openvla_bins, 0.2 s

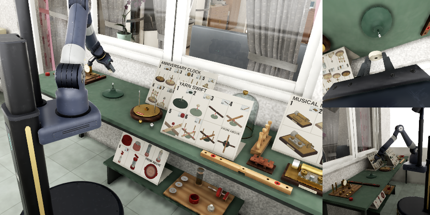R -327 -248 1816, 34 54 77, -76 -32 57, 36. Base. Camera 1529, 6 -89 -44

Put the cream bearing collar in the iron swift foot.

128 128 128 128 128 128 61 123 146 128
